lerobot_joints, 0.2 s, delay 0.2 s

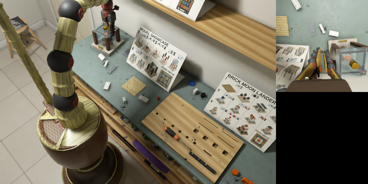R joints -36 19 23 75 -1 63 -158, 554 372 244, -1 -2 -100, -24 97 -2, 8. Torso joints 216. Base. Camera -65 -753 1298, 35 47 -81, 79 -61 -1
{"j1.pos": -35.7, "j2.pos": 19.0, "j3.pos": 23.1, "j4.pos": 75.0, "j5.pos": -0.8, "j6.pos": 63.5, "j7.pos": -158.1, "grip.pos": 6, "t1.pos": 216.1, "forward.pos": 0.0, "left.pos": 0.0, "turn_left.pos": 0.0}

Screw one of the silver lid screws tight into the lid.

{"j1.pos": -40.6, "j2.pos": 27.6, "j3.pos": 21.0, "j4.pos": 66.7, "j5.pos": -0.6, "j6.pos": 64.5, "j7.pos": -164.7, "grip.pos": 0, "t1.pos": 216.1, "forward.pos": 0.0, "left.pos": 0.0, "turn_left.pos": 0.0}
